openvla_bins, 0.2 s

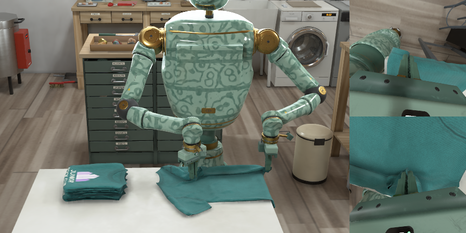R 73 234 2005, 4 91 42, -78 30 -56, 4. L 387 208 2084, 0 90 43, -1 43 -90, 3. Base. Camera 1803, 1 -92 -38

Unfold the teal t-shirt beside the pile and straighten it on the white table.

126 130 124 135 134 121 2 128 129 127 137 128 128 0 128 128 128
